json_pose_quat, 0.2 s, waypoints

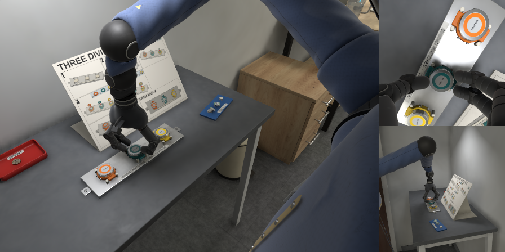R 629 -32 916, 0 0 -100, 91 42 0, 42, tips 0 -33 159, 15 31 160, -15 32 161. Base. Camera 109 281 1511, 51 -56 -65, -74 -68 0
{"arm": {"position": [0.629, -0.032, 0.916], "rotation": [0.001, -0.539, -0.842, -0.001], "gripper": 0.042, "thumb": [0.000, -0.033, 0.159], "index": [0.015, 0.031, 0.160], "middle": [-0.015, 0.032, 0.161]}, "base": [0.000, 0.000, 0.000]}

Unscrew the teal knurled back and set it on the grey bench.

{"arm": {"position": [0.629, -0.032, 0.917], "rotation": [0.000, -0.539, -0.842, -0.001], "gripper": 0.034, "thumb": [0.000, -0.027, 0.159], "index": [0.015, 0.026, 0.160], "middle": [-0.015, 0.026, 0.161]}, "base": [0.000, 0.000, 0.001]}
